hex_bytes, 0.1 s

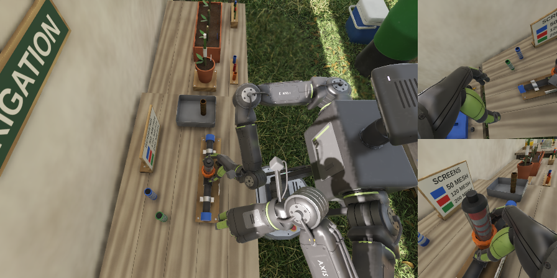R 8 882 282, -69 71 -14, -20 0 98, 71, tips 15 3 125, 24 89 126, 6 89 126, -10 40 63, -22 40 55. L 85 620 58, 0 100 0, 98 0 18, 75, tips 15 -2 124, 24 -92 126, 6 -92 126, -10 -40 66, -21 -39 59. Base. Camera 983, 1 90 44, 100 -1 0

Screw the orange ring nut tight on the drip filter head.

8008008009917F865B446800800800800800800800800800800800800800800800800800800800800800373800800800800800800800800800800800800800800800800800800
